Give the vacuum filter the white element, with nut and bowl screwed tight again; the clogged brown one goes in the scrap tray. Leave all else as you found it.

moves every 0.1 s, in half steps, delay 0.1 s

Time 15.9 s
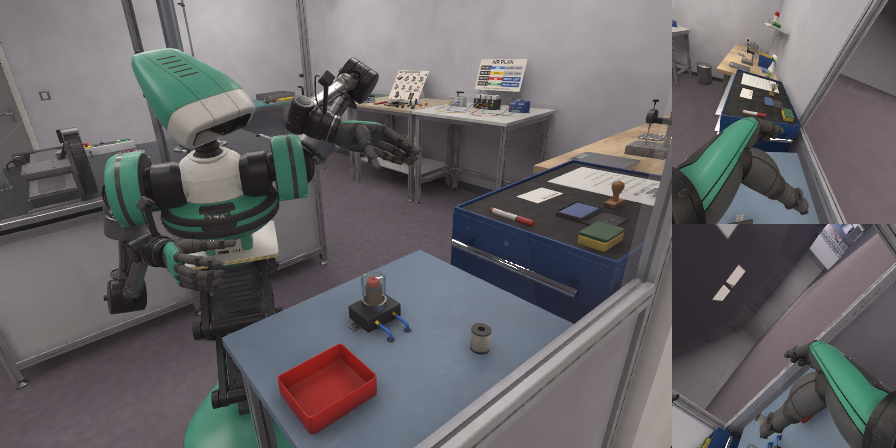C524 R443593423600504504504492400096t515488623i521606624m504606625r487607622l472604602e348652488 L531558454556553436425500434096t515512623i521394624m504394625r487393622l472396602e516528544

hold
R500494500 L498494501
R500480503e509486508 L500480503e496480505
R500462503e514466515 L498464504e492456506
R498446504497500500500e515452516 L499448506497500500500e490440507
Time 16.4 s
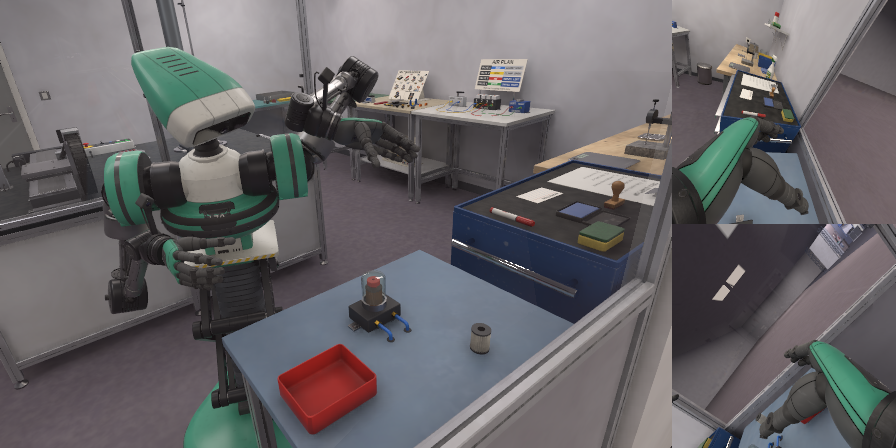C524 R443590424600504504504492400096t515488623i521606624m504606625r487607622l472604602e349651487 L531556454556553436425500434096t515512623i521394624m504394625r487393622l472396602e516527544

R500444503e516450508 L498442504e489440506
R500446500e514452505 L500444500e491444504
R500454497e508452507 L500454497e491444502
R500458497e504454509 L500458497e493446500
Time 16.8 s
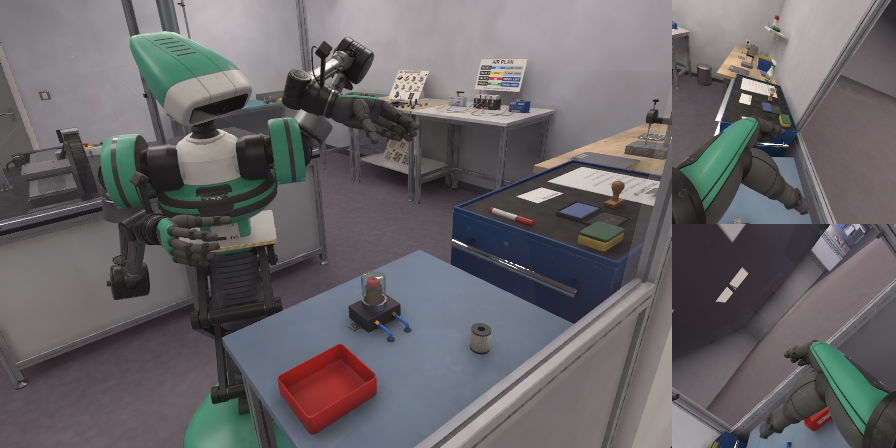C524 R443579424600504504504491401096t515488623i521606624m504606625r487607622l472604602e352642489 L531544455556552436425499434096t515512623i521394624m504394625r487393622l472396602e514515546

R500456500e504454509 L500458500e493446500
R500458500e504454509 L500458500e494446499
R500458500e504454509 L500458500e494446499
R499464498503500500500e502454513 L500464497503500500500e495448496
